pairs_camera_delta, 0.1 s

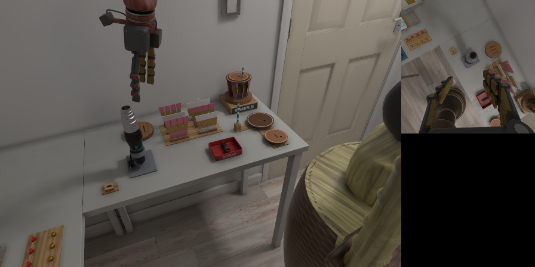R -162 -130 707, -15 70 70, 13 -68 72, 80. Base. Camera 667, -6 -79 -61

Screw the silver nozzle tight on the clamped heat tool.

position x=+2 y=-1 z=-2 | base forward=+0 left=+0 turn_left=+0.0
